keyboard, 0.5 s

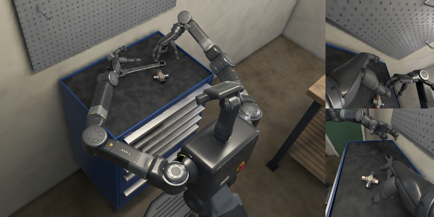R 134 1150 1260, 10 86 -50, -98 1 -19, 96, tips 15 -12 123, 23 102 126, 6 106 125, -10 40 66, -21 39 60. L -44 1070 1185, 79 12 60, 61 -13 -78, 96, tips 15 12 123, 24 -106 124, 7 -107 125, -10 -40 66, -22 -39 59. Base. Camera 1248, 8 78 63, 99 -10 0

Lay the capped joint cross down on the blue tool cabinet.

R> d10 r17 w17
